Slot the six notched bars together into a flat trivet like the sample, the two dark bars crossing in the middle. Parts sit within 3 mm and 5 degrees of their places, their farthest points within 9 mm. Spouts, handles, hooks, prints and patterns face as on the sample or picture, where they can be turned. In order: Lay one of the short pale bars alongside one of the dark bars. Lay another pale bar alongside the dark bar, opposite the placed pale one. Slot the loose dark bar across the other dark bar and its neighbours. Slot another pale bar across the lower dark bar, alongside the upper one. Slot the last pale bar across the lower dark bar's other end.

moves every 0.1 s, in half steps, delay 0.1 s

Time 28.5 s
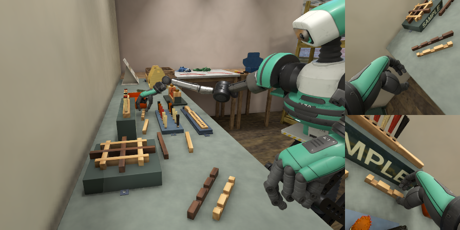C518 R456595554478597498403478494025t515527625i523567625m506567625r490540566l478539560e570564537 L552567326500600500599500485027t515474624i523432626m506433625r490460566l479461560e658536313

R500518500
R500510500
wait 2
Rt500503500i500498500m500497500
Rt500506500i500496500m500495500
Rm500495500
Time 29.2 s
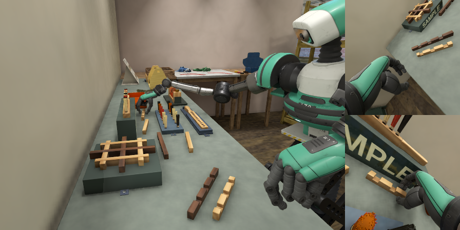C518 R456598554478597498403478494023t515528625i523566625m506566625r490540566l478539560e570565536 L552567326500600500599500485027t515474624i523432626m506433625r490460566l479461560e658536313

Rt500505500i500496500m500495500
Rt500505500i500496500m500495500
Rt500500499i500496500m500499500
Rt500502499i500499500m500498499
Rt501507498i500499499m500496498r500500499l501500499
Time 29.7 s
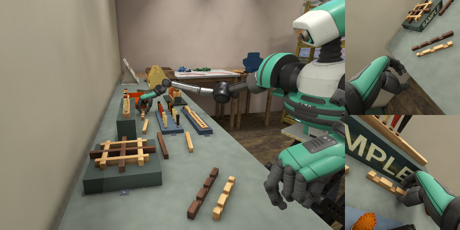C518 R456598554478597498403477494015t515532625i523561626m507561626r490540566l478539560e570565536 L552567326500600500599500485027t515474624i523432626m506433625r490460566l479461560e658536313

Rt501513497i500497499m499494498r500500497l501500497
Rt501516495i499495498m499493497
Rt501514496i499494498r500500497
Rr500500497l501500498
Rm500493497r500500497l501500498
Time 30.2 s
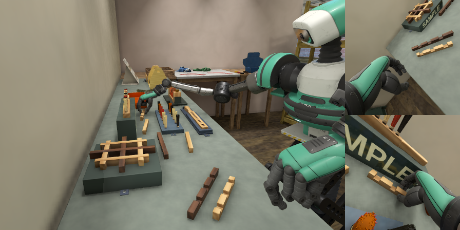C518 R456598554478597498403478494012t515534624i523561625m506561625r490540563l479539557e570565536 L552567326500600500599500485027t515474624i523432626m506433625r490460566l479461560e658536313

Rr500500497l500500498
Rr500500497l500500498
R500496500
R500478500r500501497l500501498
R500456500
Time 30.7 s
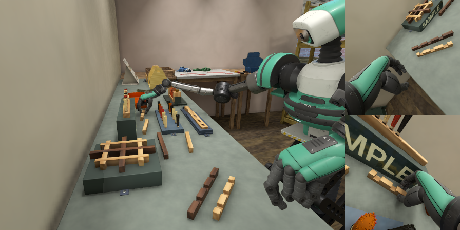C518 R456597554478597498403478494012t515534624i523561625m506561625r490540559l479539554e570565537 L552567326500600500599500485027t515474624i523432626m506433625r490460566l479461560e658536313

R502430499
R503412497r499501499l500501498
R507402488
R513406470500502500500
R521430440500504500500r500501499
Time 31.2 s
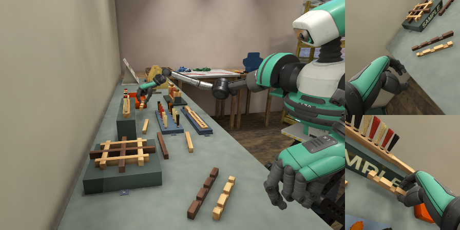C518 R456579553477597498403477494012t515534624i523561625m506560625r490541557l478541551e569559539 L552567326500600500599500485027t515474624i523432626m506433625r490460566l479461560e658536313

R531458413500506500500
R535484398500508500500
R536494393498508501500
R535500391498508499500
R536500393498508499500
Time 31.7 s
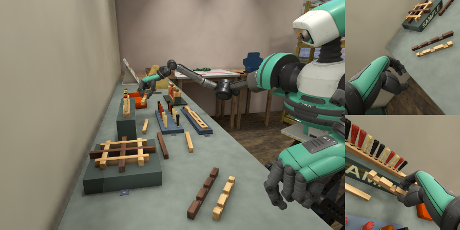C518 R463569531477597500403477500012t515534624i523561625m506560625r490542556l478541551e574563541 L552567326500600500599500485027t515474624i523432626m506433625r490460566l479461560e658536313

R536500393498510501500
R536502393498510501500
R536500395500510500500
R536500395499510498500
R536498393498512499500
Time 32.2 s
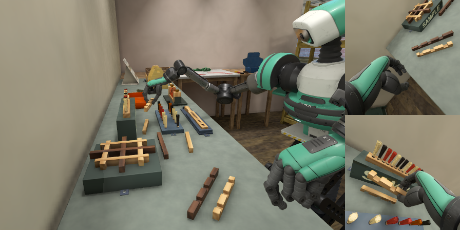C518 R474569500477597502403477510012t515534624i523561625m506560625r490542556l478541551e572568536 L552567326500600500599500485027t515474624i523432626m506433625r490460566l479461560e658536313

R536498393498512499500
R536500393498512501500
R534500396500512500500
R534500396500512500500
R536498393498510499500
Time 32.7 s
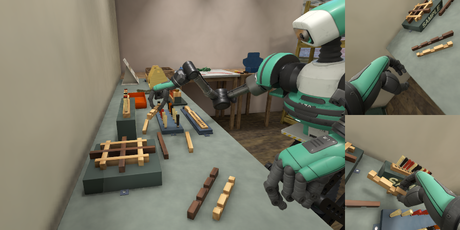C518 R482569475477597503405477520012t515534624i523561625m506560625r490542556l478541551e564572524 L552567326500600500599500485027t515474624i523432626m506433625r490460566l479461560e658536313

R536500393498510499500
R534500396498512501500e468500418
R534500396500512500500
R535498398500510500500
R529498416498508501500e476474442
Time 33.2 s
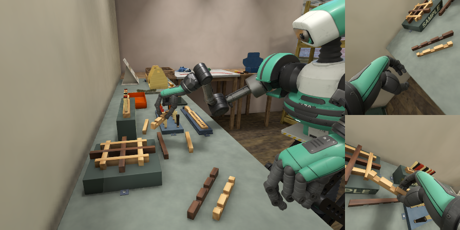C518 R492569444477597505408477531012t515534624i523561625m506560625r490542556l478541551e554574497 L552567326500600500599500485027t515474624i523432626m506433625r490460566l479461560e658536313

R520496435e459418501
R515500455499504498500e456400520
R513502463499506498500e468418502
R519502447498506499500e475426478 L500500500
R528498418498506499500e476414448
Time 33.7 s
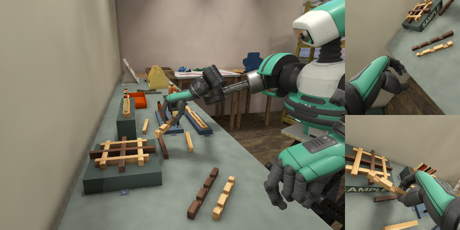C518 R498569428477597506410476536012t515534624i523561625m506560625r490542556l478541551e546553495 L552567326500600500599500485027t515474624i523432626m506433625r490460566l479461560e658536313

R534498402499508498500e483412422
R536498395500508500500e495428404
R536498393498508501500e508440397
R536506393498508499500t500513495m500494498r500501499l500501500e519448393
R533518400498508499500e528456397
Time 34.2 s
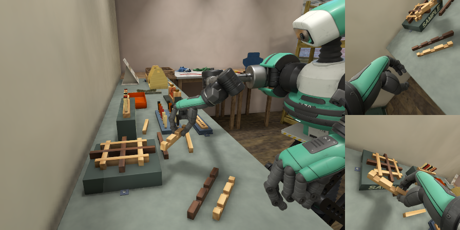C518 R506569402478597507413477543012t515534624i523561625m506560625r490542556l478541551e545535470 L552567326500600500599500485027t515474624i523432626m506433625r490460566l479461560e658536313

R532538411e533470406
R524560434500502500500e529500430
R512574466e517526462
R502572491498500501500e505534488
R499556502
